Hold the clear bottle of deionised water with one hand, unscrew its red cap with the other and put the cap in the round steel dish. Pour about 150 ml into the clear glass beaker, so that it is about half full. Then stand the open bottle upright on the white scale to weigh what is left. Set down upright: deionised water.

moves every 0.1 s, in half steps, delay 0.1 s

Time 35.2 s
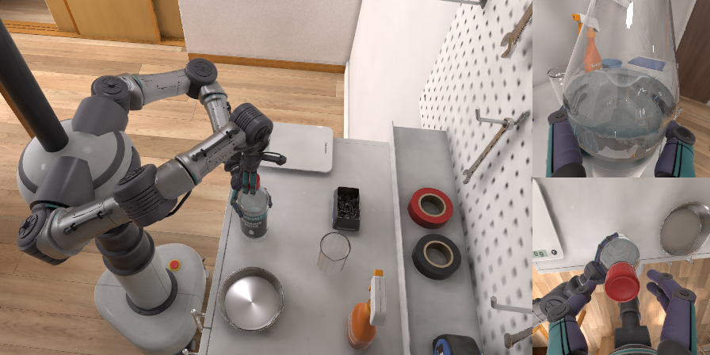C555 R494689381499600500481500402052t500468596i508531597m492531597e450654348 L494717380539517409408500461060t500533596i508462598m492462597e457699469

R498500500500518500500
hold
hold
R500500498500500498500i500499500
R502500496t500503500i500495500m500496500
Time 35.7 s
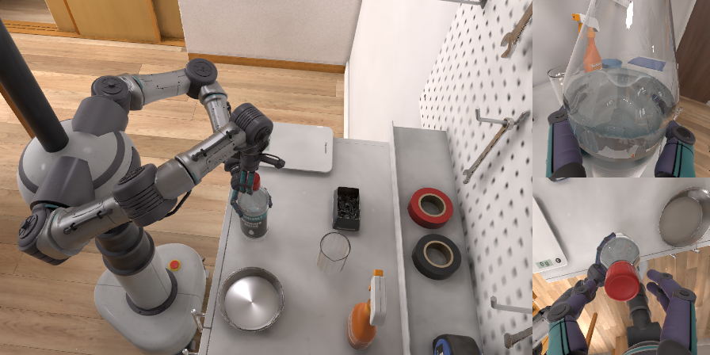C555 R494689381500600500473500404052t500468596i508531597m492531597e450654348 L494717380539517409408500461060t500533596i508462598m492462597e457699469

Rt500504500m500495500
Rt500504500m500497500
Rt500516498i500488499m500488499
Rt500501500i500497500m500498500
Rt500501500i500496500m500496500
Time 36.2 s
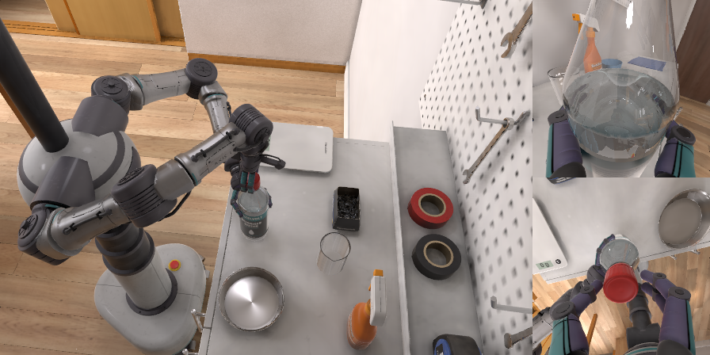C555 R494689381500600500473500404033t500478596i508522596m492522597e450654348 L494717380539517409408500461060t500533596i508462598m492462597e457699469

Ri500496500m500496500
hold
Ri500495500m500495500
Ri500496500m500495500
Ri500501500m500495500
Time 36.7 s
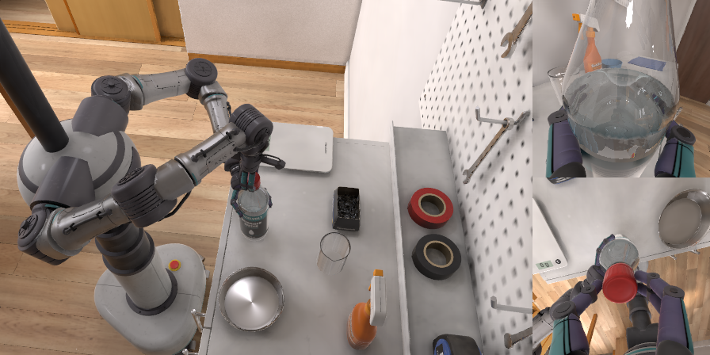C555 R494689381500600500473500404031t500475596i508518597m492518597e450654348 L494717380539517409408500461060t500533596i508462598m492462597e456699469

Rt500503500i500498500m500498500
Rt500518495i500487496m500487496
Rt500530487i500477491m500478490
Rt500531483i500475488m500474487
Rt500527488i500478491m500477490
